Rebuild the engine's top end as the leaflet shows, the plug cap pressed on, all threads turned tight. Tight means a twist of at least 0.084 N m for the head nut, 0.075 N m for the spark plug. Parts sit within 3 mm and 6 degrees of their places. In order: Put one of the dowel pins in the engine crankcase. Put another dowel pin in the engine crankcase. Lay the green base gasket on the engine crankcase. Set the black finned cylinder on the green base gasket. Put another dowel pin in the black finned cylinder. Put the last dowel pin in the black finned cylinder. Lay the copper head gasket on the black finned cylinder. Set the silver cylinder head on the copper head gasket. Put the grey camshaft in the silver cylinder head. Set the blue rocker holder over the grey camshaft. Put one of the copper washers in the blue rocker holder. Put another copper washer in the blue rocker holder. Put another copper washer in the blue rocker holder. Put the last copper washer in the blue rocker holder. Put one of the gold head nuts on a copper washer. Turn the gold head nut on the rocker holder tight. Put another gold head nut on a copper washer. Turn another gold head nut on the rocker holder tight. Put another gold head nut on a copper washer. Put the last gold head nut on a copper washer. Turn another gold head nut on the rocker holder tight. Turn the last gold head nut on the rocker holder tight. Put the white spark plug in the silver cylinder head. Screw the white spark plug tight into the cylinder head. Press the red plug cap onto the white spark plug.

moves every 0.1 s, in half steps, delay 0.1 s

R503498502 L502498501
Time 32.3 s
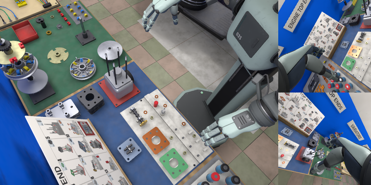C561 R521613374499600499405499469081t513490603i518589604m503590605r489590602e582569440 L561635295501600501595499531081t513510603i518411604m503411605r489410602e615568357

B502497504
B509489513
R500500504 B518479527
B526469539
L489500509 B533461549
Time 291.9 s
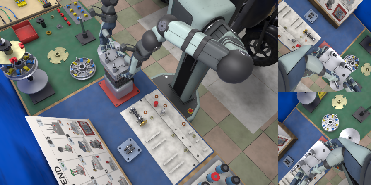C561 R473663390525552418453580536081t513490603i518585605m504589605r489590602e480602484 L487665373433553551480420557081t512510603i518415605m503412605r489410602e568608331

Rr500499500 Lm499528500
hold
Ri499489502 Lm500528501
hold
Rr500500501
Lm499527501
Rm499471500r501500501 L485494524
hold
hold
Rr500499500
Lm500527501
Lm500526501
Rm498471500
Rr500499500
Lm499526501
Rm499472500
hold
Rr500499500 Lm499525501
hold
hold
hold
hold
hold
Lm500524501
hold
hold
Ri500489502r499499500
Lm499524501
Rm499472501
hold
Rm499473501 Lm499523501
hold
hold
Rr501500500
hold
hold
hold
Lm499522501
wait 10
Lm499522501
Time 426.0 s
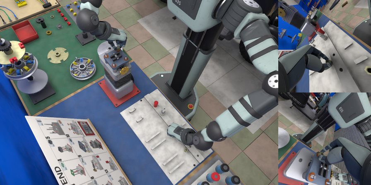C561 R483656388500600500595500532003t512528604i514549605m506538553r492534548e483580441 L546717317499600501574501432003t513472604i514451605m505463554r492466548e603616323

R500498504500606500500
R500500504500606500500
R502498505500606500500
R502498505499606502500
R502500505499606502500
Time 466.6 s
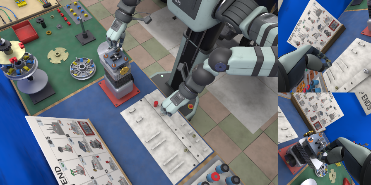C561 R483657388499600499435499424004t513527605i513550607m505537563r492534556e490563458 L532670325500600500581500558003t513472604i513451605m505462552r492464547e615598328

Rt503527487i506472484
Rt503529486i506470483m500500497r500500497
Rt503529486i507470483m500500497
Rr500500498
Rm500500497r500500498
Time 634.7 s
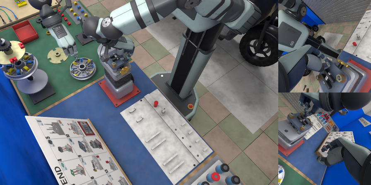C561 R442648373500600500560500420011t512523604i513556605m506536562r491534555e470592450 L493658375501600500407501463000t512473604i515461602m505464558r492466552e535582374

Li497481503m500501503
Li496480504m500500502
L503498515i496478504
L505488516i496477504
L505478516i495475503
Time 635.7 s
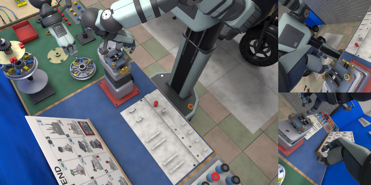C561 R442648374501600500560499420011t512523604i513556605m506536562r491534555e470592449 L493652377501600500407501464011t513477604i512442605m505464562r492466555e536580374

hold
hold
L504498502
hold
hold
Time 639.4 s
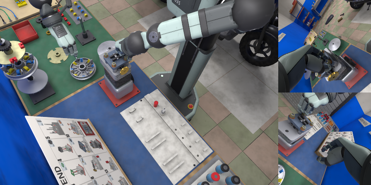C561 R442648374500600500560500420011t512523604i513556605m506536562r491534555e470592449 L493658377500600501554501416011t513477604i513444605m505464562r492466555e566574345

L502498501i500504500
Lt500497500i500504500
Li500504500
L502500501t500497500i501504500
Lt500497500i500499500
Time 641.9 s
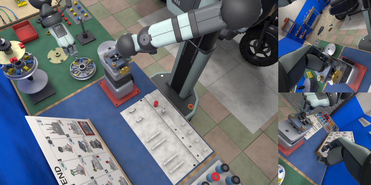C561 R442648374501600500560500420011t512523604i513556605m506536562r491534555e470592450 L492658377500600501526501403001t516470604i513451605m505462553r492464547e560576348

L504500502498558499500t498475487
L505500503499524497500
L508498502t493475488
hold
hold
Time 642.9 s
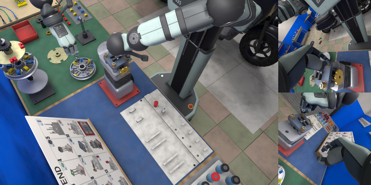C561 R443648373500600500560500420011t512523604i513556605m506536562r491534555e470593449 L495658377502600501488501401000t517462601i514457603m505462552r492464547e552578352

Lt495503504
Lt495509503i499494501m500500505r500501505
Lt494514501i499493500m500500502r500500503
L492500503t493518501i499492500m500500501r500500501
Lt492515500i499495500
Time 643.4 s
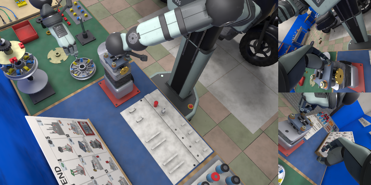C561 R442648373500600500560500420011t512523604i513556605m506536562r491534555e470593449 L494658377501600501489501401000t517468604i513450605m505463561r492466554e552578352

L501496503t497507500m500500501
L504484502t500499500
L506474501t502496500
L504470500
L502474501
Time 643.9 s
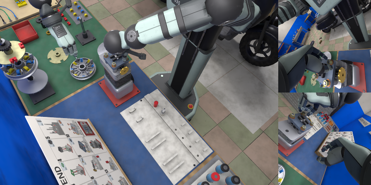C561 R442648374501600500560500420011t512523604i513556605m506536562r491534555e470592450 L493655377501600501489501401012t511479605i512445605m505463562r492466555e553577353

L502484501
L502494501
hold
hold
L498498499500486500500
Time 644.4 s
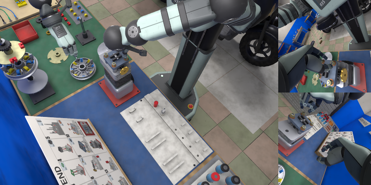C561 R442648374501600500560500420011t512523604i513556605m506536562r491534555e470592449 L493652377501600501489501401011t512477604i512445605m505463562r492466555e554575353

L496498495500468500500
L493498492500446500500e531504471
L489498490500430500500
L487496486500418500500
L483494485500410500500
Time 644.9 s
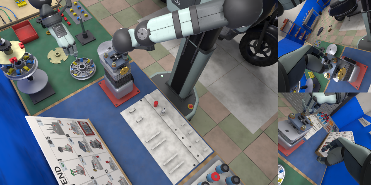C561 R442648374501600500560500420011t512523604i513556605m506536562r491534555e470592449 L490652375501600501533500406011t512477604i512445605m505463562r492466555e560575348

L482494486500406500500
L482496486500406500500
L482498486500406500500
L481498488500408500500e496482521
L483496489500414500500e483482529
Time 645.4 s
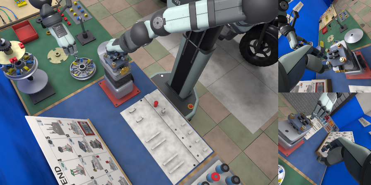C561 R442648373500600500560500420011t512523604i513556605m506536562r491534555e470592449 L485651371501600501593500464011t512477604i512445605m505463562r492466555e569571347

L485496490500424500500e472482537
L488496492499442502500
L493498496499460502500
L499500497500478500500
hold
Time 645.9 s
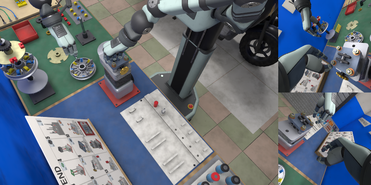C561 R442648374501600500560499420011t512523604i513556605m506536562r491534555e470592449 L481651369500600501598500519011t512477604i512445605m505463562r492466555e564566355

hold
hold
L501506503500492500500
L501512503498484499500
L501518503498482499500
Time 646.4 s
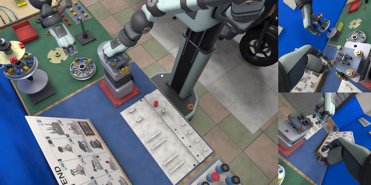C561 R442648373500600500560500420011t512523604i513556605m506536562r491534555e470592449 L481652368500600501597499524011t512477604i512445605m505463562r492466555e563566356

L501520503500484500500
L502524501500490500500
L504524500
L504514500
hold
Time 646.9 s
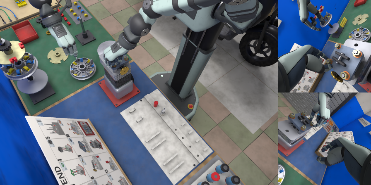C561 R442648374501600500560500420011t512523604i513556605m506536562r491534555e470592449 L481658368501600501594499533011t512477604i512445605m505463562r492466555e558567359

hold
hold
Lt500497500i500503500
L500500500t500496500i500504500
Lt500496500i500504500
Lt500496500i500505500
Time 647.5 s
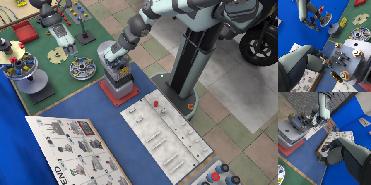C561 R442648374501600500560500420011t512523604i513556605m506536562r491534555e470592449 L481658368501600501594499533007t513474604i513447605m505463562r492466555e558568359

Lt500496500i501505500
Lt500501500i501505500
Lt501490496i502510496m500500499r500500499
L502498501500502500500t503478491i504520490m500500497r500500497
L504498502500514500500t504470486i506528484
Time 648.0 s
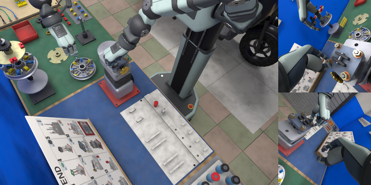C561 R442648374501600500560500420011t512523604i513556605m506536562r491534555e470592449 L481658368501600500594499533002t513472604i514451605m505463562r492466555e558568359

L504498502500528500500i506526485m500500497
L504498502500534500500m500500497r500500498
L502498501499536502500r500500498
L502498501499536502500i505527485m500500497r500500498
L503498504500536500500
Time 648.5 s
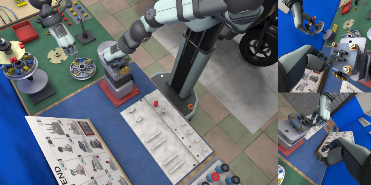C561 R442648373500600500560500420011t512523604i513556605m506536562r491534555e470592449 L481658368500600500600500507001t515471604i513452605m505463557r492466551e561569353

L503498504500536500500t500472486i506527485m500500498r500500498
L503498504500536500500t499473486m500500498
L503498504500536500500
L502498505500532500500t497473487m500500498r500499498
L502498505502520501500
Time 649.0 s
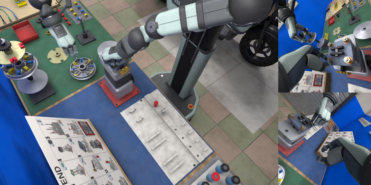C561 R442648373501600500560500420011t512523604i513556605m506536562r491534555e470592449 L481658368500600500597500474000t519470604i513451605m506463554r492466549e564572348

Lt494474487m500499499
L503498506500502500500
Lt493474487r500499499
Lt495480491i504522489r500499500
Lt497493498i501508498
Lt500501500i500499500r500501501
Lr500501500
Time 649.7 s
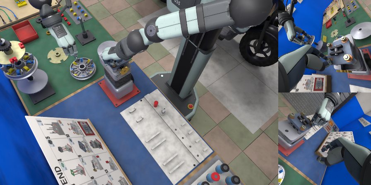C561 R442648373501600500560500420011t512523604i513556605m506536562r491534555e470592450 L481658368500600500595500468001t520470604i513451605m506462553r492464547e564573347

Lt500501500
Li500500499
Lt500503500i500499500
Lt500504500i500497500
Li500497500
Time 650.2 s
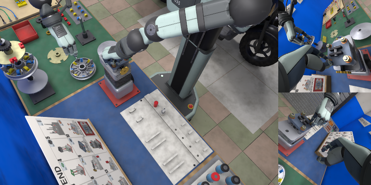C561 R442648374501600500560499420011t512523604i513556605m506536562r491534555e470592449 L481658368500600500595500468005t520472604i513448605m506462553r492465547e564573347

Lr500500501
L502496501t497502500i500499500m500502503r500501504
L502486501t495501500m500500505r500501505
L502474501t495501500m500500505r500501505e504498500
L502468501t496501500m500500503r500500504
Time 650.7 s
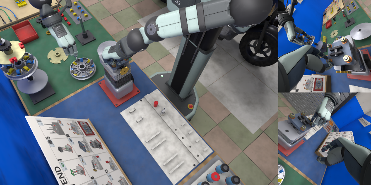C561 R442648373501600500560500420011t512523604i513556605m506536562r491534555e470592449 L481657368500600500595500468009t517476604i513445605m506463556r492466550e565573348

L504470502m500500502r500500503
L504480502t498501500m500500502r500500502
L502494501501500498500
Lm500500502
hold
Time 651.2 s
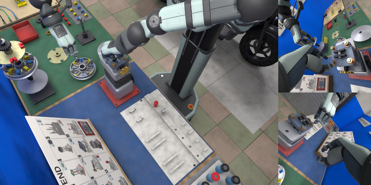C561 R442648374500600500560500420011t512523604i513556605m506536562r491534555e470592449 L481652368500600501595500468010t513477604i513445605m506463560r492466555e567571348

Lm500500502
L504498502
R511498506499508502500 L506494501t500504501i500496500
R524498510500522500500 L513486496499498502500
R539500516500538500500 L523486494499494502500
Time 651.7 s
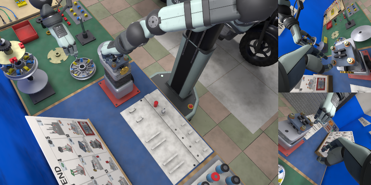C561 R443648374500600500558500418011t512523604i513556605m506536562r491534555e470591451 L481651368501600501595500468012t513478604i513444605m506463562r492466555e567571348

R556500522500554500500 L529492492500494500500
R569500527500568500500e507448573 L532498490500494500500
R581502531500580500500e513452566 L534504486500492500500
R589504533502586501500e525450542 L535512484500492500500
R592504532502590501500e541448508 L541518483500492500500
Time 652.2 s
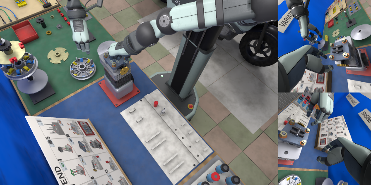C561 R458649379501600499507499400011t512523604i513556605m506536562r491534555e472577468 L488650365500600501597500474016t513481605i513441605m506463562r492466555e574569346

R590504531502588501500e555448477 L544520480500490500500
R582504529502580501500 L548522477500488500500
R567502523500568500500 L547522479500490500500
R547502518500552500500 L542524484500492500500
R529502513500534500500 L540534485500492500500
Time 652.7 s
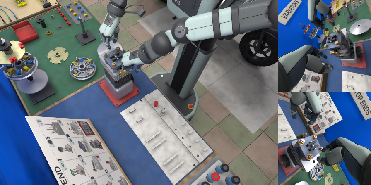C561 R479650387500600500438500422011t512523604i513556605m506536562r491534555e487563463 L499656360500600501599500483016t513481605i513441605m506463562r492466555e583571342

R512500508 L548552482498488499500
R502500505500504500500 L559568477498486499500
L566574473500484500500
L568576472500484500500e541556460
L571576472500484500500
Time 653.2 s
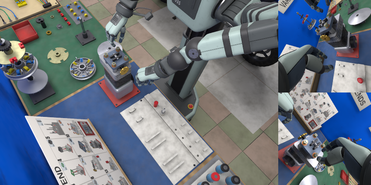C561 R483650389500600500426499432011t512523604i513556605m506536562r491534555e493561459 L513671353500600501600500494016t513481605i513441605m506463562r492466555e591578335

L571576472500484500500
L568576472498484499500
L565570475498486499500
L551556479500488500500
L536538487500492500500
